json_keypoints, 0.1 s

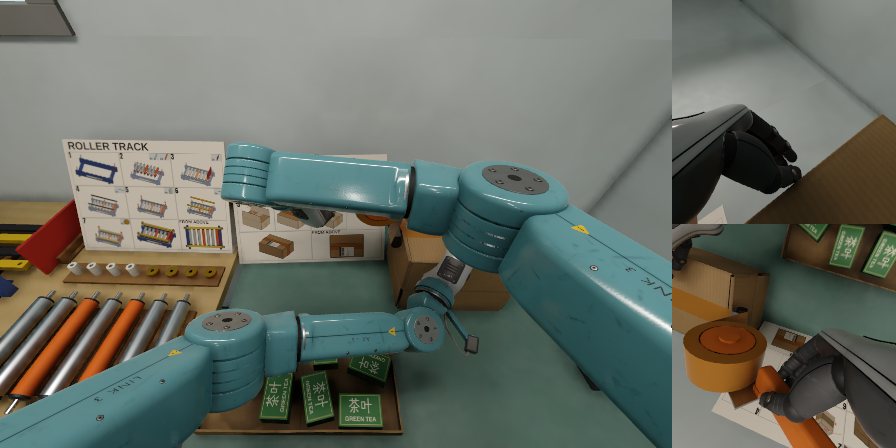R 570 3 313, 87 -47 -14, -15 2 -99, 17, tips 22 30 124, 18 65 126, 5 57 124. L 504 -268 214, 72 -53 -46, -37 27 -89, 6, tips 16 -36 124, 21 -57 126, 4 -57 125. Base. Head 0 44. Camera 140 2 634, 72 0 -69, 0 -100 0
{"right": {"points": [464.9, 58.6, 329.8, 572.5, 2.5, 331.4, 567.2, 3.1, 295.2], "thumb": [21.7, 29.6, 124.4], "index": [18.4, 64.9, 125.6], "middle": [4.5, 57.4, 123.6]}, "left": {"points": [418.1, -204.9, 269.3, 499.2, -264.6, 202.7, 508.7, -271.5, 225.4], "thumb": [15.7, -36.4, 124.1], "index": [20.8, -56.8, 125.5], "middle": [4.2, -57.2, 125.2]}, "base": [0.0, 0.0, 0.000], "head": [0.000, 0.768]}

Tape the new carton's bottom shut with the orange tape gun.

{"right": {"points": [465.7, 55.9, 328.1, 572.2, -0.3, 324.1, 569.0, -0.7, 302.9], "thumb": [7.4, 54.9, 114.2], "index": [20.1, 45.2, 119.4], "middle": [4.7, 53.8, 121.7]}, "left": {"points": [419.2, -205.4, 260.9, 495.5, -261.3, 183.1, 513.9, -274.8, 226.1], "thumb": [16.2, -12.8, 126.9], "index": [20.8, -57.1, 125.7], "middle": [3.3, -57.3, 125.3]}, "base": [0.0, -0.1, 0.000], "head": [0.001, 0.768]}
